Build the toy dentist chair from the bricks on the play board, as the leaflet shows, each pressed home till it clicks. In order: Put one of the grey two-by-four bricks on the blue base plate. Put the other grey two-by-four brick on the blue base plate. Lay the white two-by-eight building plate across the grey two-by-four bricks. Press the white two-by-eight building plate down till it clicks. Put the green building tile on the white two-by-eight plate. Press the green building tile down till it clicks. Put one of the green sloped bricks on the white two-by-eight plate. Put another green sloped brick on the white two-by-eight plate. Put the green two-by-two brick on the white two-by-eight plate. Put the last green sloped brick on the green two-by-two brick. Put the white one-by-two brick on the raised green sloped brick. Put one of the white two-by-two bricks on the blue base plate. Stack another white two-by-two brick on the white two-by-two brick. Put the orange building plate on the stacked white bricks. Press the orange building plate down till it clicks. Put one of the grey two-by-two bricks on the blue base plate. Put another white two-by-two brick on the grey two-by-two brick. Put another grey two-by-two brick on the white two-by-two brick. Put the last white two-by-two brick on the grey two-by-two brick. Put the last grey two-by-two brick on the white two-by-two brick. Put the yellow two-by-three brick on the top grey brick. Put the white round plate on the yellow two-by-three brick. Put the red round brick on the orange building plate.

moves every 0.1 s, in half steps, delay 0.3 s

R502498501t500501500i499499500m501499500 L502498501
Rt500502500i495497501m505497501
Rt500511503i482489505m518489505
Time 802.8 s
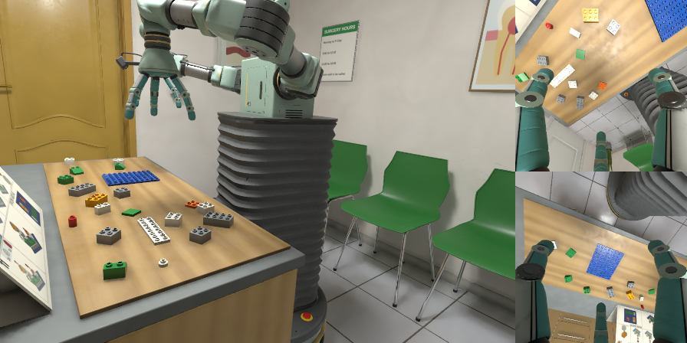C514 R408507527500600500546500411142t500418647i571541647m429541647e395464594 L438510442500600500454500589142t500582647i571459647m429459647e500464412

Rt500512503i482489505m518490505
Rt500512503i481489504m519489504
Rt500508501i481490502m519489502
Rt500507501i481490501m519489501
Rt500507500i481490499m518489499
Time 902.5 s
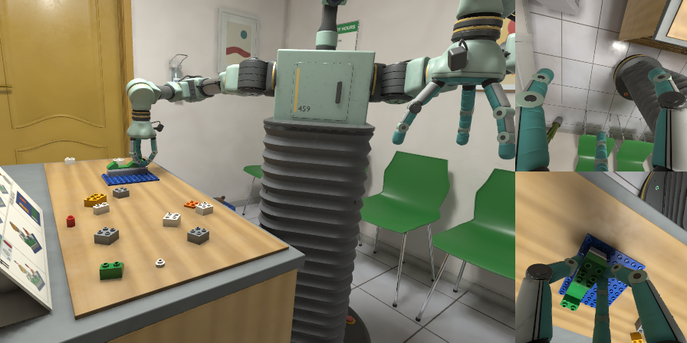C514 R400558509498600504558505419018t500464646i506505643m495505644e432493570 L579510372500600500402500522142t500582647i571459647m429459647e642464401

R500518503
R501520506
R499520504
R500518503
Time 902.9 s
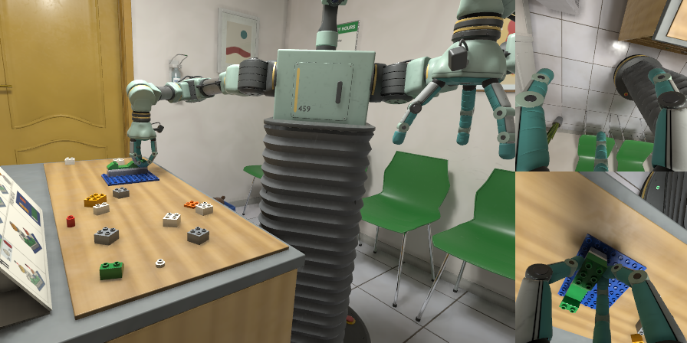C514 R400559510497600504558505419018t500464646i506506643m496506644e432493570 L579510372500600500402500522142t500582647i571459647m429459647e642464401

R502508501
R502498501
hold
R503498500
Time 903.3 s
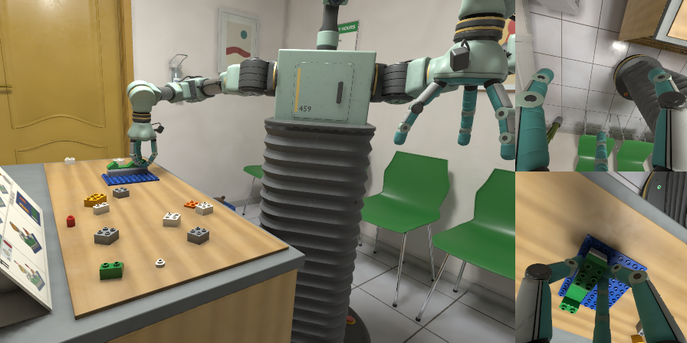C514 R400559510497600504558505418018t500464646i505506643m496506644e432493570 L580510372500600500402500522142t500582647i571459647m429459647e642464401

hold
hold
Rt500488500i508502502m493500501
Rt500482499i512504503m489503502
Rt500480499
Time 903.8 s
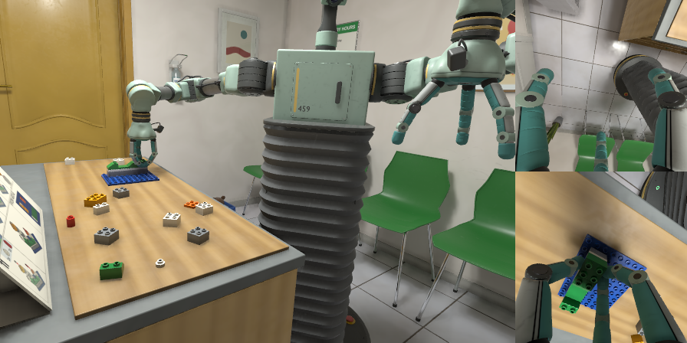C514 R400559510497600504558505418018t500464646i505506643m496506644e432493570 L579510372500600500402500522142t500582647i571459647m429459647e642464401

Rt500488499i510505502m488505502
Rt500503501m491505502
Rt500509501m494503501
Rt500509502m498501501
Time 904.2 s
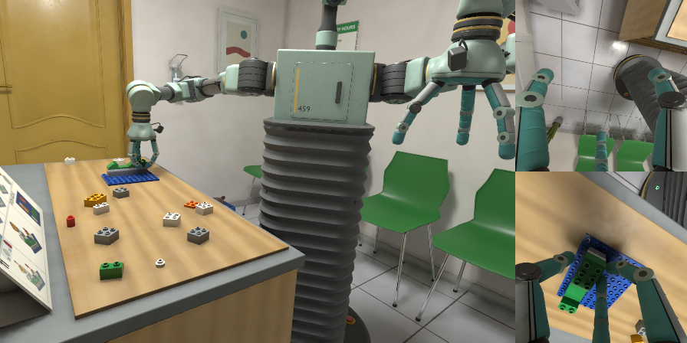C514 R400559509498600504558505419041t500447645i515509646m487508645e432493570 L579510372500600500402500522142t500582647i571459647m429459647e642464401

hold
hold
hold
hold
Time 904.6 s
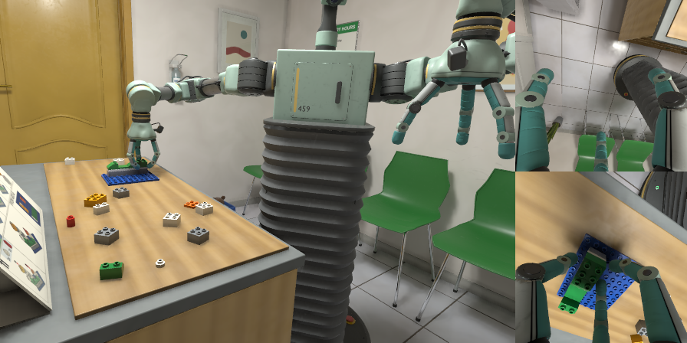C514 R400559509498600504558504419045t500454646i519511646m480511647e432493570 L579510372500600500402500522142t500582647i571459647m429459647e642464401

R504458495
R508424484500498500500e486470491
R521416442500492500500e461472463
R535440400501484498500e433484427
R546470365501476498500
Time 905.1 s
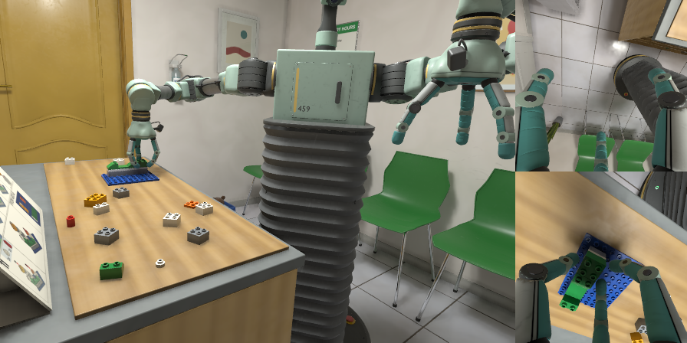C514 R400556509498600504558504419044t500455647i519511646m480511647e432492570 L579510372500600500402500522142t500582647i571459647m429459647e642464401

R550490350500472497500
R552500347498466499500
R554502348498464499500
R554502348498460499500
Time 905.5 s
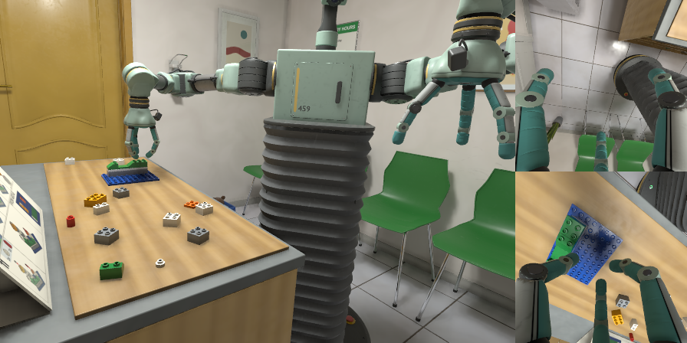C514 R406547492498600504566505425044t500455647i519511646m480511647e423488561 L579510372500600500402500521142t500582647i571459647m429459647e642464401

R554502348497458497500
R554504348498456496500
R552504347498454496500
R552504347498454499500e489468323 Le498500499
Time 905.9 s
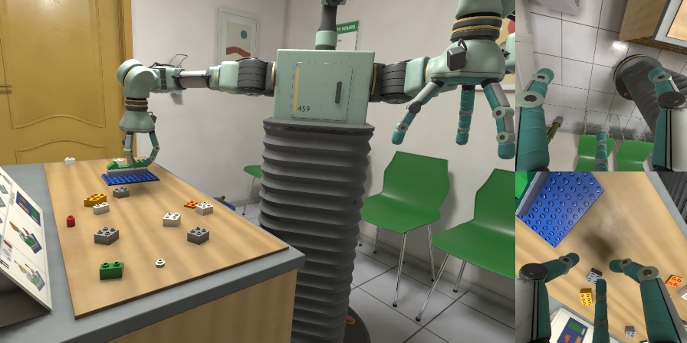C514 R414547465498600504581504441044t500455647i519511646m480511647e409485536 L579510372500600500402500522142t500582647i571459647m429459647e642464401

R554502345498454499500e502472326
R552500347496454499500e518472329
R554502348497452497500
R554502348496454499500
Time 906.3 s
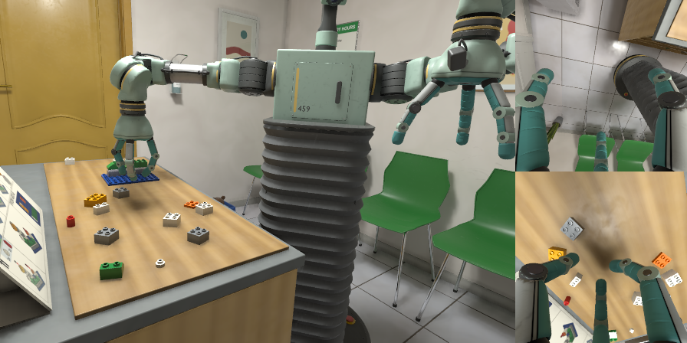C514 R423549437499600503594502465044t500455647i519511646m480511647e403481506 L579510372500600500402500522142t500582647i571459647m429459647e642464401

R552502347497456500500
R552504347497458500500
R552504347498460499500
R554504348497462497500
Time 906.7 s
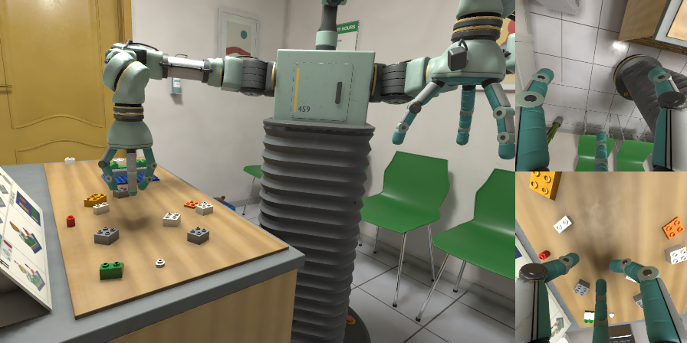C514 R432550410499600502600501492044t500455647i519511646m480511647e407476478 L579510372500600500402500522142t500582647i571459647m429459647e642464401

R553504350496466499500
R549508357497472500500
R544514373497476500500
R532528407
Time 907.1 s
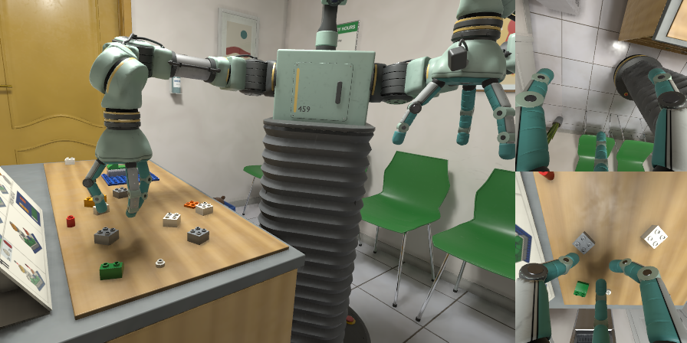C514 R441551383500600501599500517044t500455647i519511646m480511647e419477452 L579510372500600500402500522142t500582647i571459647m429459647e642464401

R519538445497492500500
R508534478
R501522496 L499496504
R499508502
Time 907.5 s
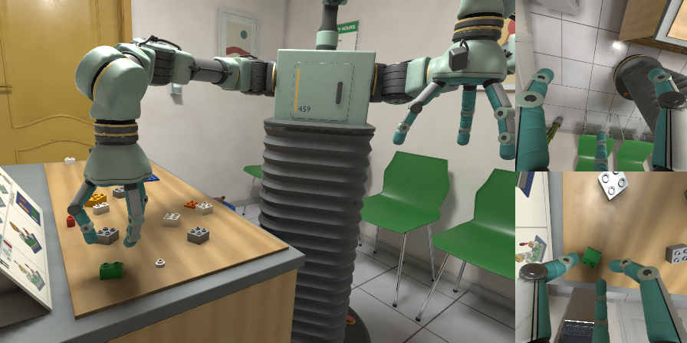C514 R448554362500600501596500529044t500455647i519511646m480511647e438480432 L579510372500600500402500522142t500582647i571459647m429459647e642464401

hold
R500498503
hold
hold
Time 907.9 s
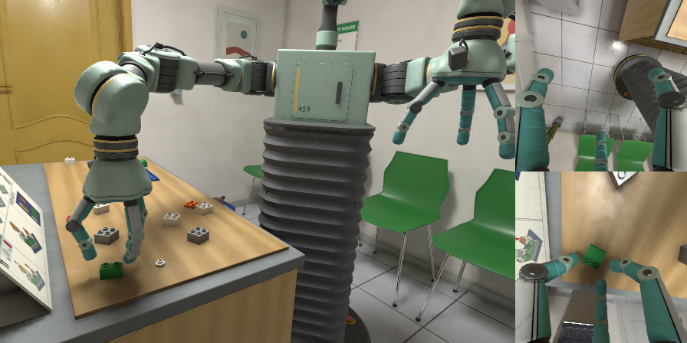C514 R448559360500600500595500530044t500455647i519511646m480511647e442484429 L579510372500600500402500522142t500582647i571459647m429459647e642464401

hold
hold
R499496504
R498496506
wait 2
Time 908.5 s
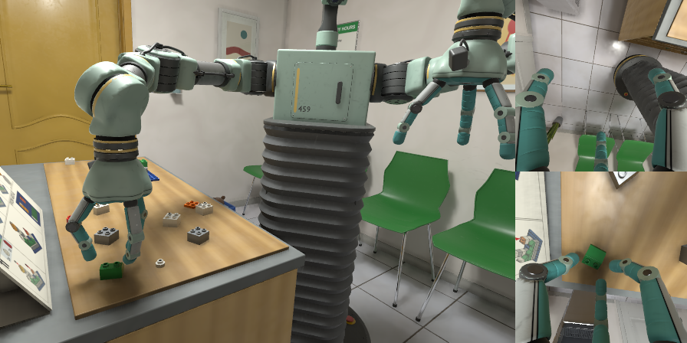C514 R448559360500600500595500530044t500455647i519511646m480511647e441484429 L579510372500600500402500522142t500582647i571459647m429459647e642464401

hold
R501522506t500504500i497498501m505498500
R499544507500498500500t500505500m505497500
R499546507t500505500i496498500m505497500
R499526504t500505500i495497500m505497500
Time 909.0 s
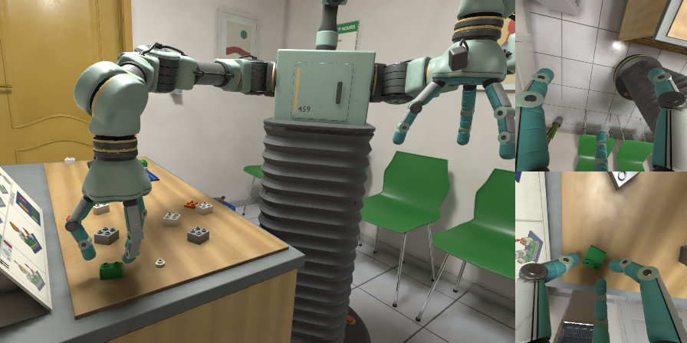C514 R448559360500600500595500530044t500455647i519511646m480511647e441484430 L579510372500600500402500522142t500582647i571459647m429459647e642464401

Rt500505500i495497500m505497500
R502500504t500506500i495497500m505497500
Rt500501499i495497499m502499499
Rt500503499i497498498m504497498
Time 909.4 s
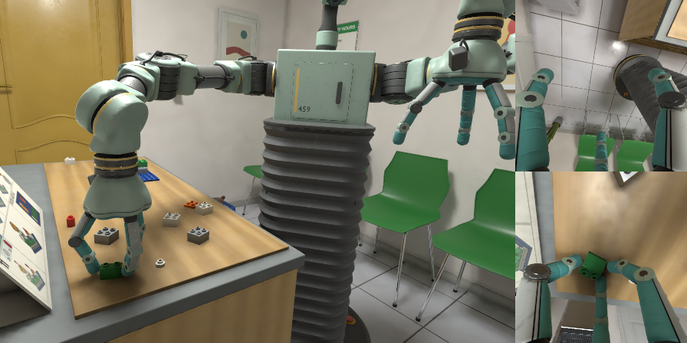C514 R448565361500600500595500531033t500461647i516509647m486508647e442488429 L579510372500600500402500522142t500582647i571459647m429459647e642464401

Rt500507498i493495496m508494495
Rt500513497i489493493m512492493
Rt500514497i489492493m512492493
Rt500514496i493493495m507492495
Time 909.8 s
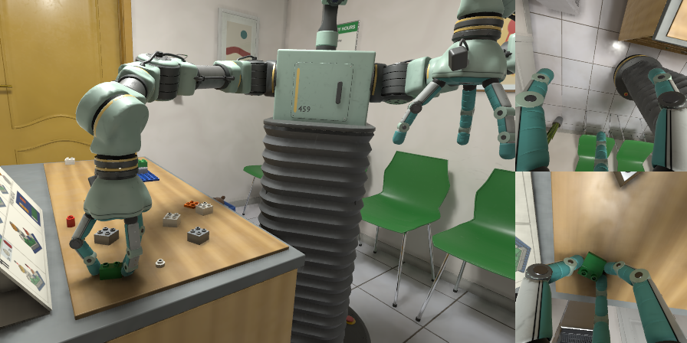C514 R448566361500600500595500531027t500462647i511507647m489507647e442489429 L579510372500600500402500522142t500582647i571459647m429459647e642464401

Ri494492496
R500492503t500513497i495492496m505491496
R500460503
R499422507
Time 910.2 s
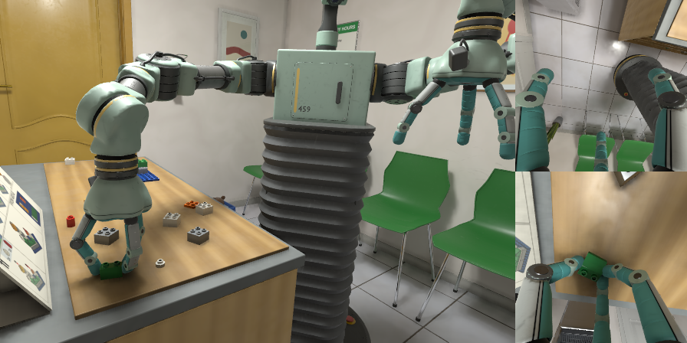C514 R448566361500600500595500531020t500463647i507506644m495506645e442489429 L579510372500600500402500522142t500582647i571459647m429459647e642464401

R490394531500496500500t500513496i495491495m504490495
R479392563500488500500
R468422603500478500500i496492496
R457458632500468500500m503491496
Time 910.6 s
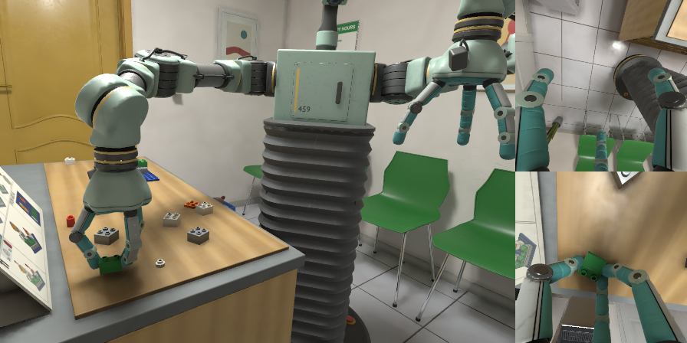C514 R448561361500600500595500531020t500463647i507506645m494506645e441485430 L579510372500600500402500522142t500582647i571459647m429459647e642464401

R450486647500460500500
R449496652501454498500i497492497m502491497
R452498651503450500500
R453498653503446500500
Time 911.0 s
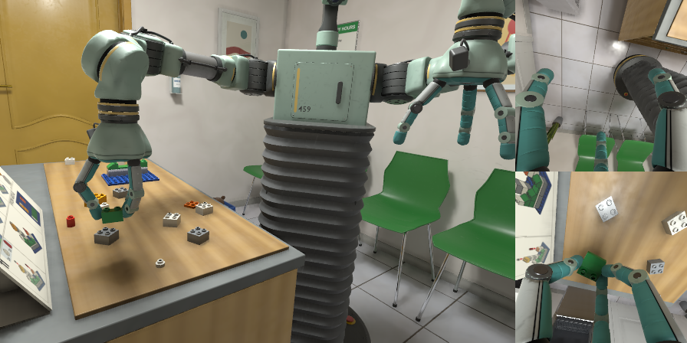C514 R443546375499600499591501541020t500462647i507505644m494505645e426474443 L579510372500600500402500522142t500582647i571459647m429459647e642464401

R452498651502444501500i498492498m502490497e443498637
R450498653500440500500e453504640
R452498651500438500500i491494494m510494493e463510647
R452496651501436498500
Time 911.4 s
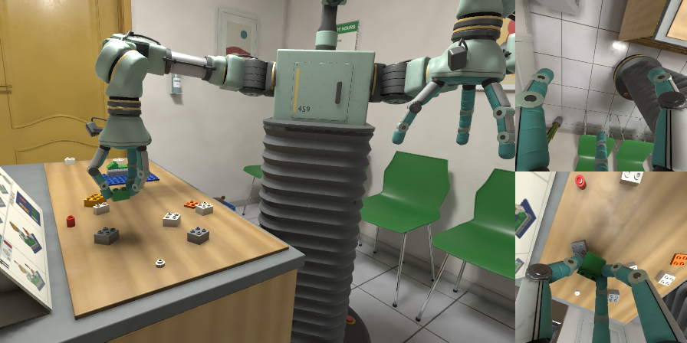C514 R434546401500600499576501565020t500462647i507505644m494505645e411473467 L579510372500600500402500522142t500582647i571459647m429459647e642464401

R452498651503436500500
R452498651502436501500
R452498651502436501500
R453496650500436500500
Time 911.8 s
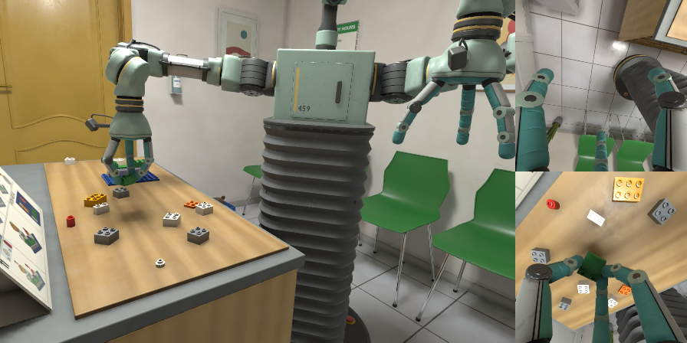C514 R426546427500600499547501588019t500463647i506505645m495505645e404475494 L579510372500600500402500522142t500582647i571459647m429459647e642464401

R453496650500436500500e542564655
R453498650502438501500e554556649
R452498651502440501500e563536641
R452496651502442501500e570514632
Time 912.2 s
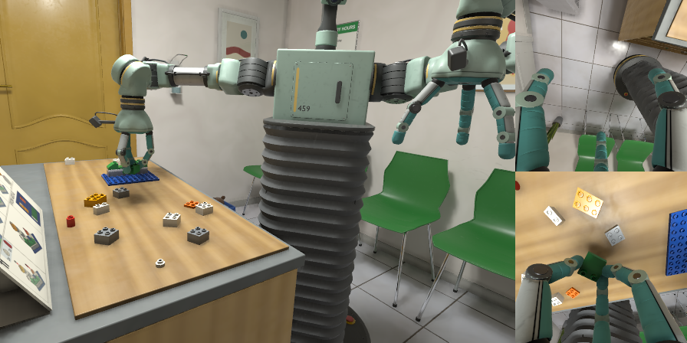C514 R417546453500600499511501599019t500463647i506505644m495505644e405485524 L579510372500600500402500522142t500582647i571459647m429459647e642464401

R452498651502446501500e577498627
R453496650502450501500e578482613
R454496643502456501500e577476599
R457496632502462501500e569472580
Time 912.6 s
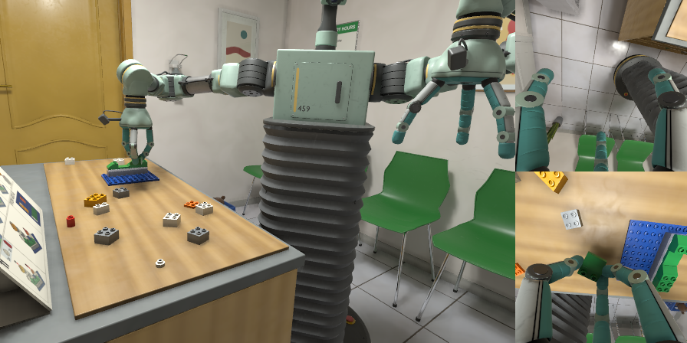C514 R408546479500600499475501597019t500463647i506505644m495505644e416493550 L579510372500600500402500522142t500582647i571459647m429459647e642464401

R466498609502470501500e556480558
R475500585500480500500
R483504556500488500500
R490508538500492500500
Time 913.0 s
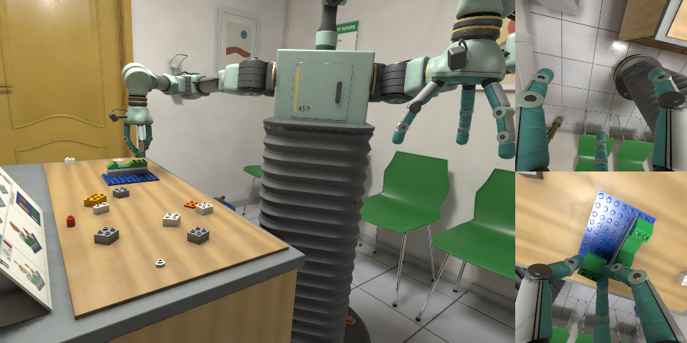C514 R400546504500600499450501587019t500463647i506505644m495505644e430490569 L579510372500600500402500522142t500582647i571459647m429459647e642464401

R496512520
R500514510
R500514503
R502510501
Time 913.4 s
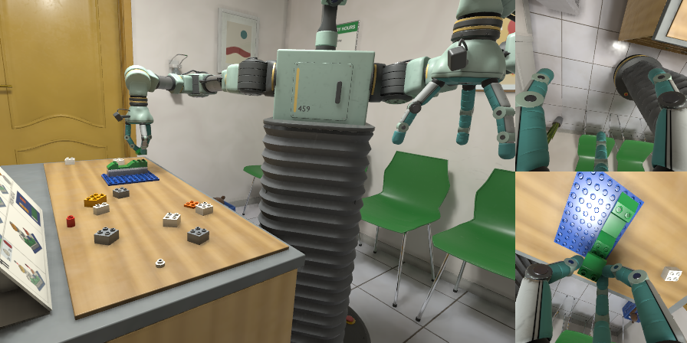C514 R396547516501600499442501581019t500463647i507505644m495506644e436488574 L579510372500600500402500522142t500582647i571459647m429459647e642464401

R502506501
R503502500
hold
hold
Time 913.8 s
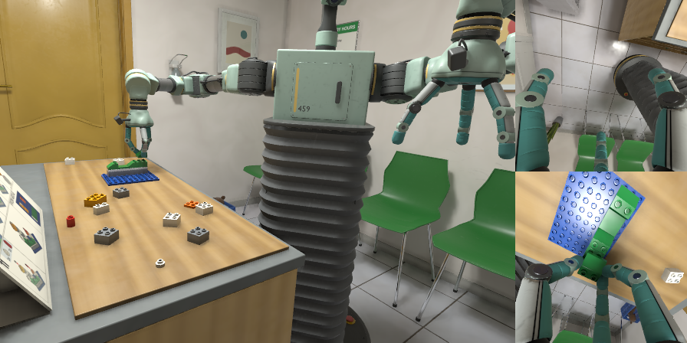C514 R396550517501600499441501581019t500463647i507505644m495506644e437488575 L579510372500600500402500522142t500582647i571459647m429459647e642464401

R502498501
hold
hold
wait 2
R506496499
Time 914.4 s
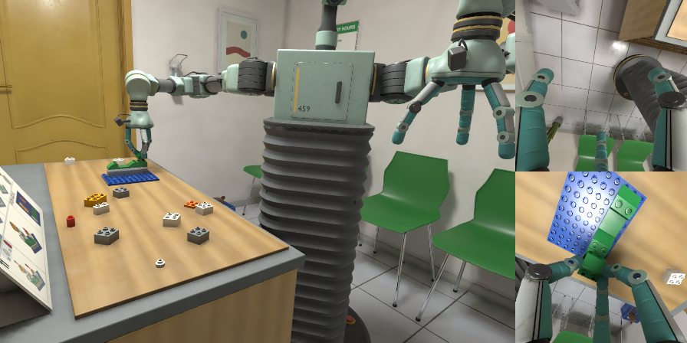C514 R396551517500600499441501581019t500463647i507505644m495506644e437489575 L579510372500600500402500522142t500582647i571459647m429459647e642464401

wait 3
R502498501
hold
hold
R500500500497504497500
R500502500495506493500
R502504501
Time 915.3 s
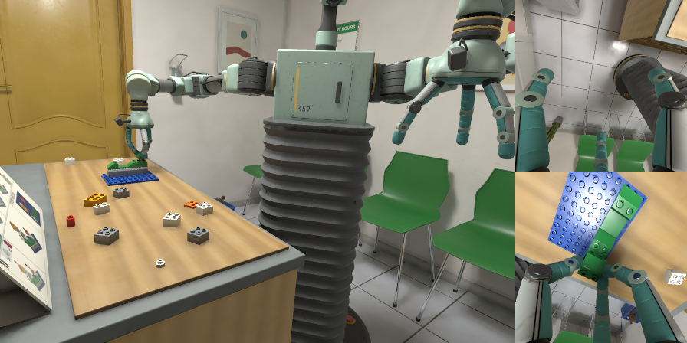C514 R396551517501600499441501581019t500463647i507505645m495506644e437489575 L579510372500600500402500522142t500582647i571459647m429459647e642464401

R502504501
R503504503
R502504501
R502504501
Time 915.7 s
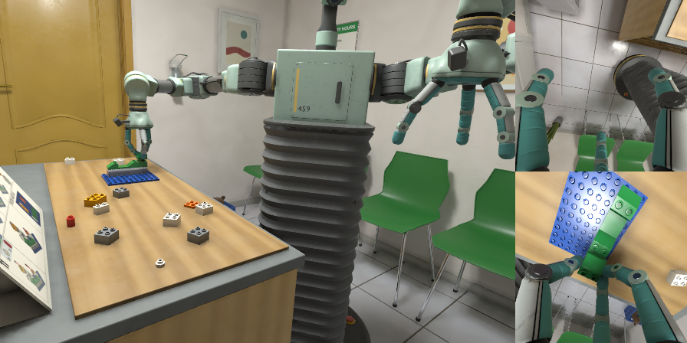C514 R396551517503600497443504582019t500463647i507505645m495506644e437490575 L579510372500600500402500522142t500582647i571459647m429459647e642464401

hold
hold
hold
hold
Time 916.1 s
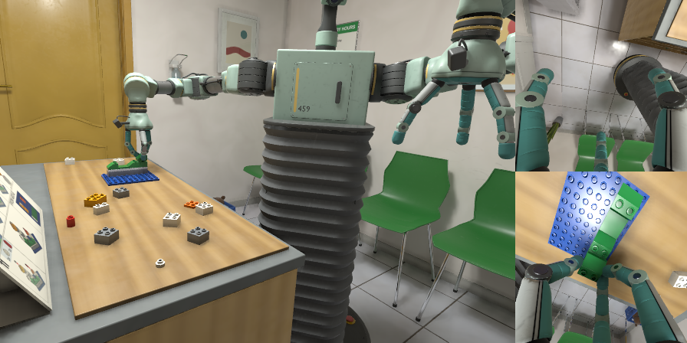C514 R396553517503600497443504582019t500463646i507505645m495506644e437490574 L579510372500600500402500522142t500582647i571459647m429459647e642464401

R503496503
R503494503
R503494500500502500500
hold
R503498500501502498500
R502500501
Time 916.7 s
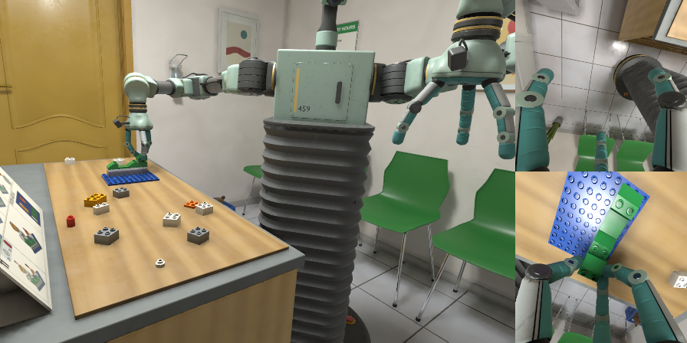C514 R396552517503600497443504582019t500463646i507506645m495506644e437490575 L579510372500600500402500522142t500582647i571459647m429459647e642464401

R502502501
R502502501
hold
hold
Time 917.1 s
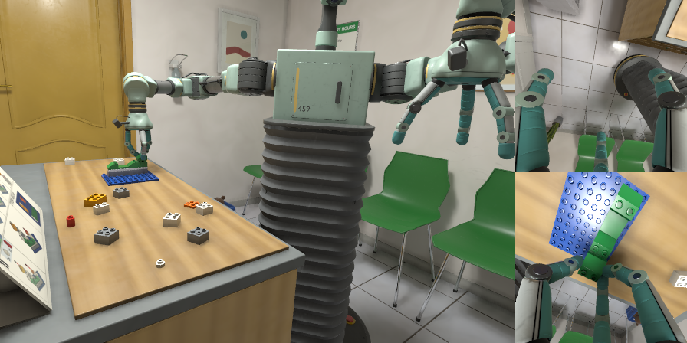C514 R396552517504600497444504583019t500463646i507506645m495506644e436490574 L579510372500600500402500522142t500582647i571459647m429459647e642464401

R502500501
hold
hold
R502502501t500520494i483489487m516488487
Rt500530488i474483476m526482476
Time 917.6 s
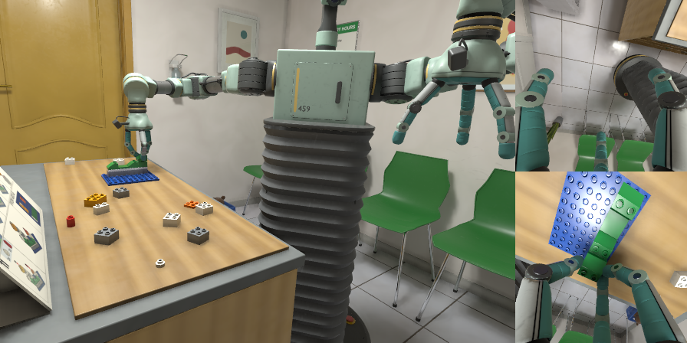C514 R396553517504600497444505583019t500463646i506505644m495506644e436490574 L579510372500600500402500522142t500582647i571459647m429459647e642464401

R502506501i473483475m526482475e500514497
R500508503t500530488e500516497
R500512503e500514497
R499516504e502508501
R499518504
R499520504
Rt500530488
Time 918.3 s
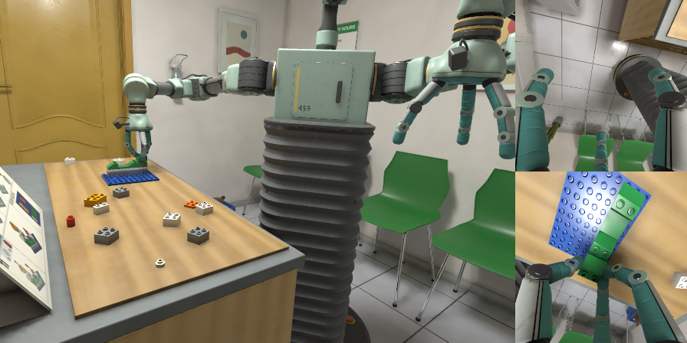C514 R396553517504600497444505583018t500464646i506506644m496506644e436492574 L579510372500600500402500522142t500582647i571459647m429459647e642464401

R499516504
R499508504i474482476
R500500503
R500498503
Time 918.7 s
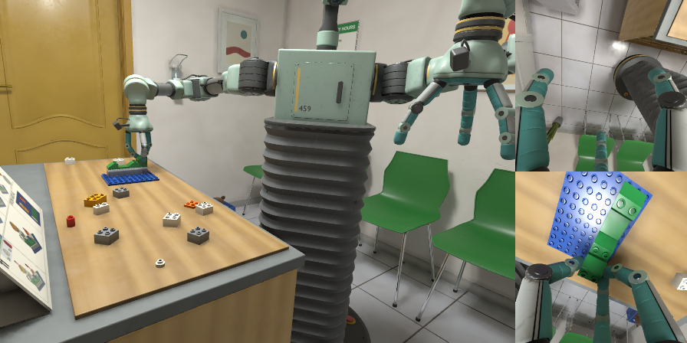C514 R396554517504600497444505583018t500465646i506506644m496506643e436492574 L580510372500600500402500522142t500582647i571459647m429459647e642464401

hold
hold
hold
Rt500509497i490492493m509491493
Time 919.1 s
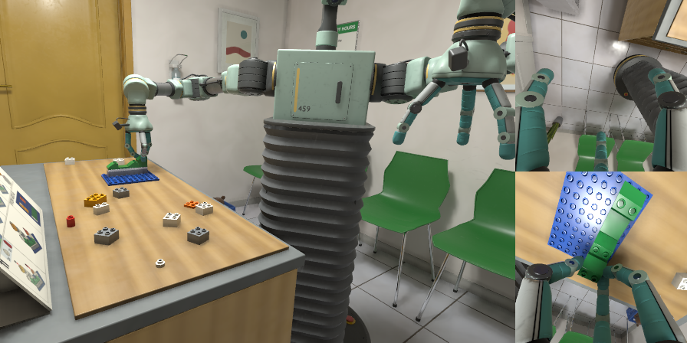C514 R396554517505600497444505583018t500465646i506506644m496506643e436491574 L579510372500600500402500522142t500582647i571459647m429459647e642464401

Rt500485499i511504502m488503502
Rt500480499
Rt500479499i512505503m488504503
Rt500495500i508504502m488506503
Rt500506501m493503501
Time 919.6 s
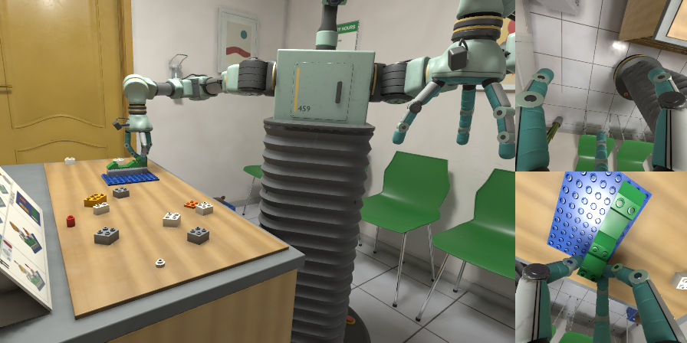C514 R396554517504600497444504583025t500458645i509506644m493506644e436491574 L579510372500600500402500522142t500582647i571459647m429459647e642464401

Rt500510501m496502500
Rt500507501
Rt500504501m501500500
hold
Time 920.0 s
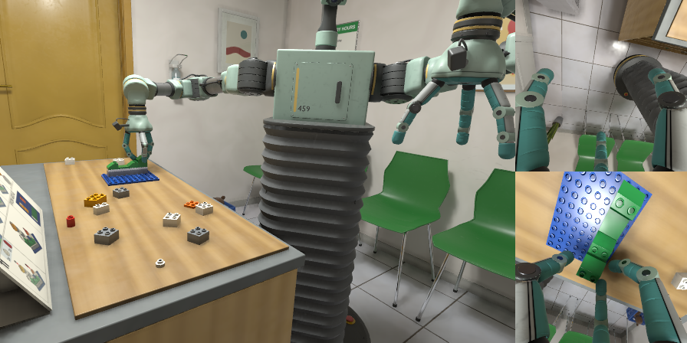C514 R396554517504600498444504583047t500449646i519511647m480511647e436491574 L579510372500600500402500522142t500582647i571459647m429459647e642464401

hold
hold
R504458495
R505426481e485470490
R508418439499496502500e461468468
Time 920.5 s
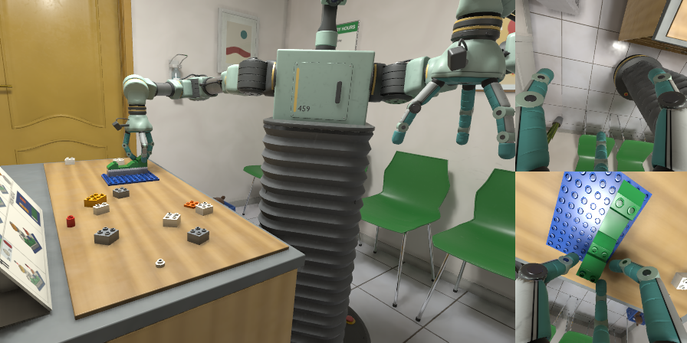C514 R396554517504600498444504583044t500455647i519511647m480511646e436491574 L579510372500600500402500522142t500582647i571459647m429459647e642464401

R513440395500490503500e434482439
R517472359500484503500e414498409
R518492345502480501500e408504391
R519504343500478503500e410502376
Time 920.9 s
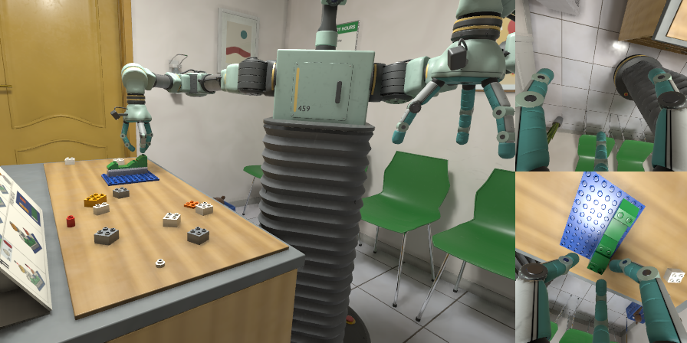C514 R397544511504600497443504582044t500455647i519511647m481511646e434487573 L579510373500600500402500522142t500582647i571459647m429459647e642464401

R521508341500476503500e417494371
R522508343500476503500e424486359
R521506341500474503500e435484352
R521506341500476503500
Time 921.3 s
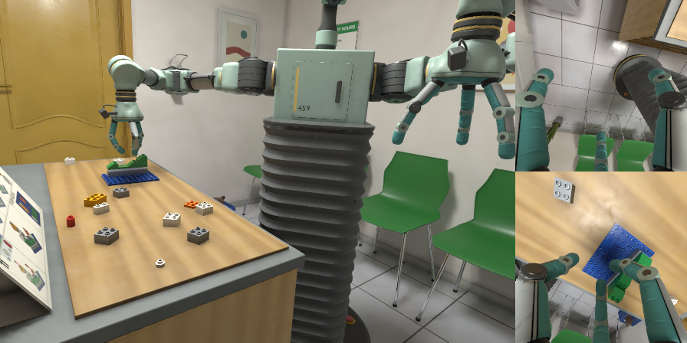C514 R399543484503600499434503575044t500455647i519511647m481511646e419487556 L579510372500600500402500522142t500582647i571459647m429459647e642463401

R519506340499476504500
R521506341500476503500
R520510346499478502500
R519528363499482502500
